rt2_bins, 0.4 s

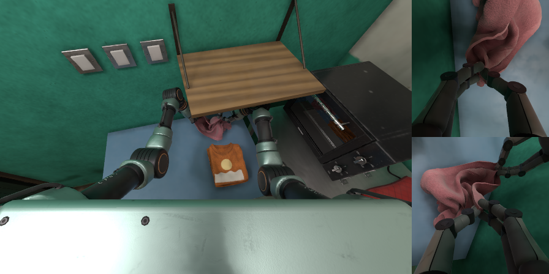R 612 -87 127, 30 62 -73, 51 55 67, 0, tips 0 -7 146, 12 4 147, -12 3 147. L 632 63 86, 18 -36 -92, -98 -13 -14, 0, tips 0 9 146, 12 -2 147, -12 -8 147. Base. Head 0 60. Camera 121 0 755, 50 0 -87, 0 -100 0

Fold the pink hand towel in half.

0 126 130 133 136 135 119 255 128 128 128 128 128 128 128 128 128 123 133 136 128 125 124 255 128 128 128 128 128 128 128 128 128 128 128 128 128 128
